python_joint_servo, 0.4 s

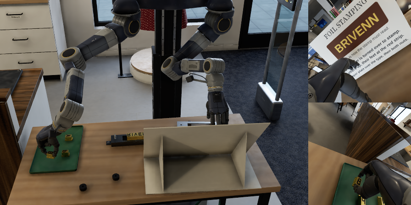R joints 49 72 -89 49 41 -92 112, 530 -530 57, 1 0 -100, -31 -95 0, 10, tips 15 28 124, 15 63 125, 6 44 64, -10 41 57, -22 41 52. L joints -75 45 81 113 -33 -78 -24, 472 116 110, 0 -1 -100, -100 0 0, 96, tips 15 12 123, 21 -106 124, 4 -106 125, -13 -107 122, -28 -104 102. Torso joints 638. Base. Camera 1561 -200 927, -84 6 -54, 8 100 -1
right.servo_j([0.857, 1.262, -1.553, 0.855, 0.713, -1.612, 1.958])
right.gripper.move(0.010)
right.move_thumb(0.015, 0.028, 0.124)
right.move_index(0.015, 0.063, 0.125)
right.move_middle(0.006, 0.044, 0.064)
right.move_ring(-0.010, 0.041, 0.057)
right.move_little(-0.022, 0.041, 0.052)
left.servo_j([-1.308, 0.781, 1.414, 1.967, -0.572, -1.367, -0.418])
left.gripper.move(0.096)
left.move_thumb(0.015, 0.012, 0.123)
left.move_index(0.021, -0.106, 0.124)
left.move_middle(0.004, -0.106, 0.125)
left.move_ring(-0.013, -0.107, 0.122)
left.move_little(-0.028, -0.104, 0.102)
torso.move(0.638)
base.move(0.000, 0.000, 0.000)

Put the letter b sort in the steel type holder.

right.servo_j([1.079, 1.310, -1.630, 1.419, 0.689, -1.633, 1.828])
right.gripper.move(0.000)
right.move_thumb(0.016, 0.042, 0.120)
right.move_index(0.017, 0.049, 0.121)
right.move_middle(0.006, 0.045, 0.063)
right.move_little(-0.021, 0.041, 0.052)
